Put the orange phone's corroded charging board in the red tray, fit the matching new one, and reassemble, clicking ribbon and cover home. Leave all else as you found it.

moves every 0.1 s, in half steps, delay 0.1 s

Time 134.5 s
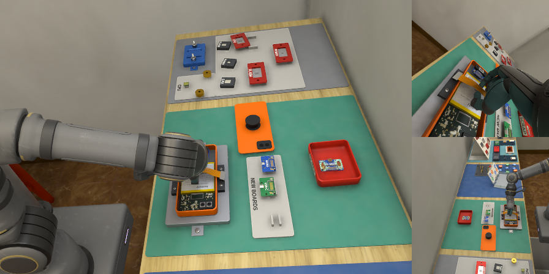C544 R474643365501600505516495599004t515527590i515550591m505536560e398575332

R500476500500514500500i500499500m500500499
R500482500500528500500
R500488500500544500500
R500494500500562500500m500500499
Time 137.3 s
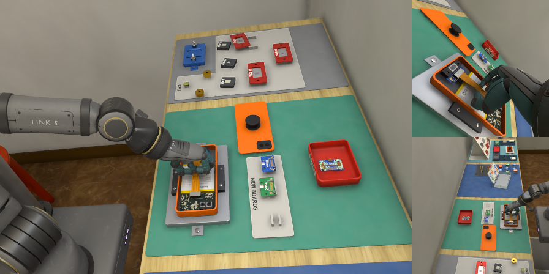C544 R473646366505600500600495495004t515527590i515551591m506536560e370582350

hold
R506506498
R504508499
hold
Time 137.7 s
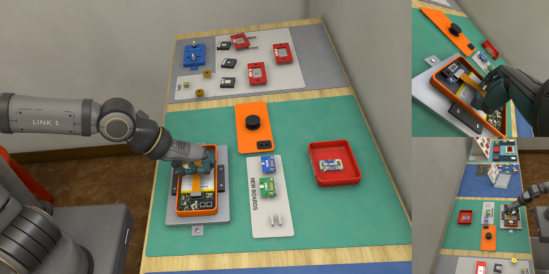C544 R474646366505600500600495495004t515527590i515551591m506536560e370582350

hold
hold
hold
hold
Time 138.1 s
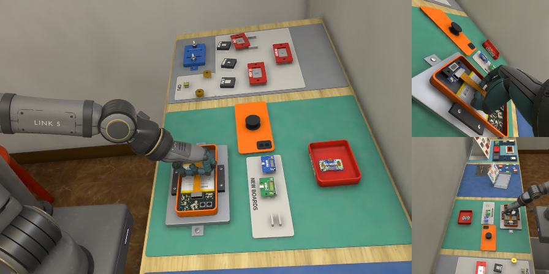C544 R474647366505600500600495495004t515527590i515551591m506536560e370582350

R499502498t500499500i500501500
Rt500497500i499504500m500500501
R501500498t500496500i499505500m500500502
R501492498t500496500i499505500
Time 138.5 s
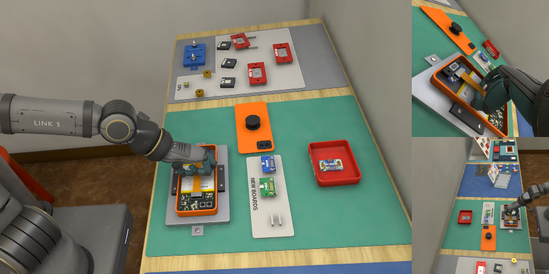C544 R474647366505600500600495495006t514526590i515553591m506536561e370582350

R499484498t500495501
R499484498i500501500
Rt500496501
Rt500499500
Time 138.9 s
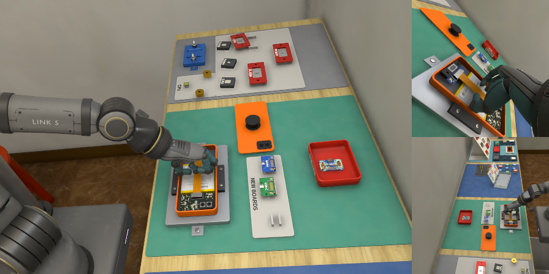C544 R473645366505600500600495495012t514522591i514557591m505536562e370582350

Rt500501500
hold
hold
Rt500505500i500495500
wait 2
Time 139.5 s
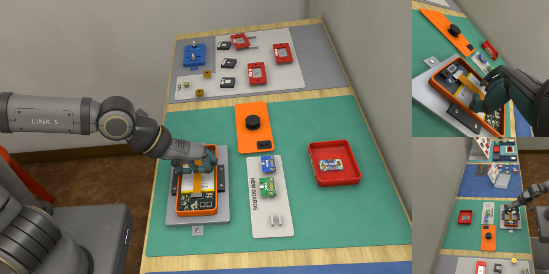C544 R474645366505600500600495495010t514523591i514556591m505536562e370582350

Ri500495500
Rt500502500
Ri501495500
Rt500502500i501495500
